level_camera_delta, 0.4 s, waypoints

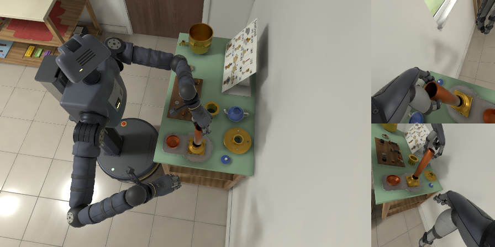R -82 1046 162, 0 100 0, 85 0 52, 96, tips 15 -12 123, 21 106 124, 4 106 125, -13 107 122, -28 104 102. L 82 1027 427, 0 100 0, -69 0 72, 38, tips 15 -21 124, 23 -74 125, 7 -73 125, -10 -42 56, -22 -42 51. Base. Camera 1313, 1 92 40, 100 -1 0

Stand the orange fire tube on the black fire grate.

R500500500t500500500 L500504500500500501485t501482496i499509498m500510497r500500500l500500500 B500500500
